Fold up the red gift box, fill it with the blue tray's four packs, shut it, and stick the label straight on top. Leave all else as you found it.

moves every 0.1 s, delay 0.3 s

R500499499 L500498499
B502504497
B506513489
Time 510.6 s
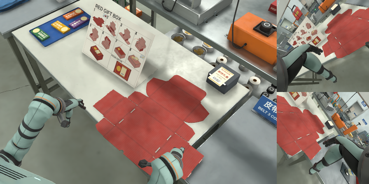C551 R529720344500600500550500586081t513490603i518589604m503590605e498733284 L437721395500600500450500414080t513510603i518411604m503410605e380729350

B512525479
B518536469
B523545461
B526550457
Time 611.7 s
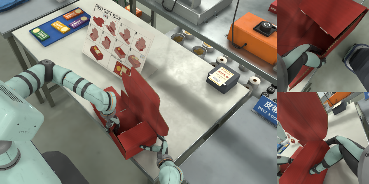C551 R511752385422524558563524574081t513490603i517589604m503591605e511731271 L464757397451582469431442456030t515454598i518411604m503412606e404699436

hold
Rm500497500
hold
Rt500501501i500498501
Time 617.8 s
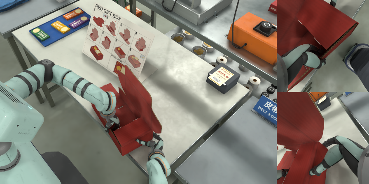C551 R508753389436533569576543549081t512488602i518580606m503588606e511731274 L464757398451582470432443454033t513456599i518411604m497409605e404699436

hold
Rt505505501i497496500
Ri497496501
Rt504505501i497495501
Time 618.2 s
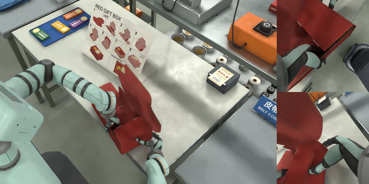C551 R508754389437533570576543548081t515489602i518581606m503589605e510732274 L464757398452582470432443454033t513456599i518411604m498408605e404699436

hold
Rt503505501
hold
Rt503505501i499495501
Rt502505501
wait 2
Rt501505501
hold
Ri499496500
hold
Rt500505500
hold
Rt500505501
Ri499495501
Rt500506501
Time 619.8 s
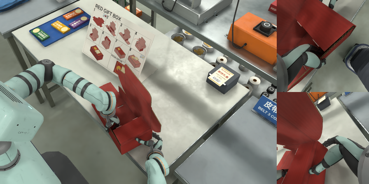C551 R508753389437533570576544548081t514489602i517582606m503589605e510732274 L464757398452582470432443454033t513456599i518411604m498408605e404699436

Ri499494501
Rt499506501
Rt499506501
Ri498493501
Rt499507501
hold
Rt499507502
hold
Ri499493501
Rt498508502
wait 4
Rt499507501
hold
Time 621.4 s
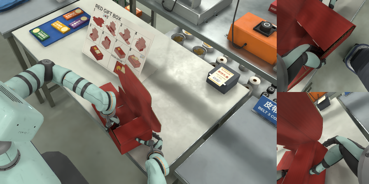C551 R508753389437533570576544548081t513489602i517581606m503589605e510732274 L464757398452582470432443454033t513455599i518411604m498408605e404699436

Rt499506500i500493501
hold
Rt499505500
Ri499493501
hold
Rt498506501
hold
Rt498507501i498493501
hold
Rt498507502
Rt498508502i499492502
hold
Ri499493501
Ri499494501
R497502504499501499500i499495500
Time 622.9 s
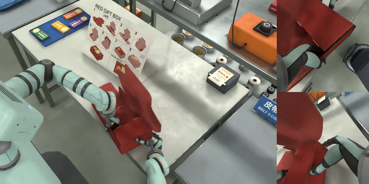C551 R508753389437533570576544548081t513488602i517581606m503589605e510732274 L464757398452582470432443454033t513455599i518411604m498408605e404699436

R497500504502496500500
R497497504505491500500i499496500
R497494504507490502500
R496493505507491503500t501503500i500493501
R496495506504495502500t502501500i500491502
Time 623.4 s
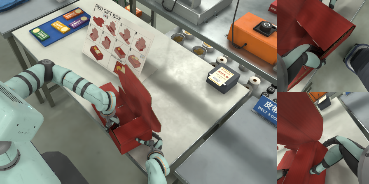C551 R507753389435532569574543551081t512491603i517582606m503590605e512731274 L464757398452582470432443454033t513455599i518411604m498408605e404699436

R495497506502499501500t503499499
Rt503499500i501490503
R496498503t504500500i501490502
Rm500498501
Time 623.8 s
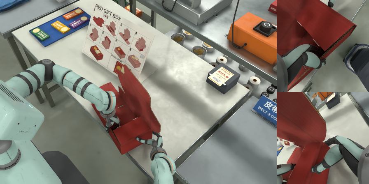C551 R506751391426524563566541563080t510495603i516584605m503591605e517726275 L464757398452582470431443455033t513456599i518411604m499408605e404699437

Rt503501500i501491501
hold
hold
Rm501498500
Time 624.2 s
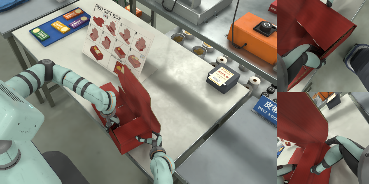C551 R506750392426523563567540563081t513493602i517584606m503590605e516727276 L464757398452582470431443455033t513456599i518411604m499408605e404699437

Ri500491502
Rt499500500i500490502
hold
Rm500498500
Rt499501500
hold
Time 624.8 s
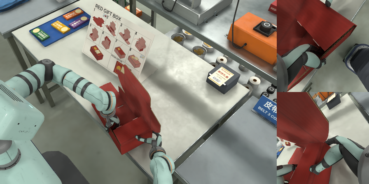C551 R506750392426523564567540563081t514493602i517583606m504590605e516727276 L464757398452582470431443455033t513456599i518411604m499408605e404699437

Rt498501501
Rm499498501
Rt498501500
hold
hold
hold
Rm500497500
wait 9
Rt498501501
hold
Rt498501500i501491502
hold
hold
Rt498501500m500497501
hold
Ri500491501
hold
Ri499492501
hold
R498500501i499491502
hold
hold
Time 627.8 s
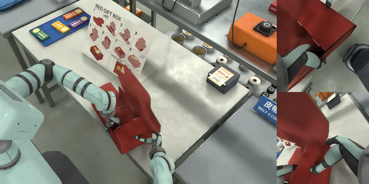C551 R506750392426523564567540563081t514493602i518583606m503590605e516727276 L464757398452582470431443455033t513456599i518411604m499408605e404699437

hold
hold
hold
Rm501498500
Ri500492501
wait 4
Ri499491502m500498501
hold
R498501501500499499500m499498501
R497504501501499498500
R497508501502500496500
R496511502503500495500t496502500
R496512503503501495500
R496510502i498493501m500499500
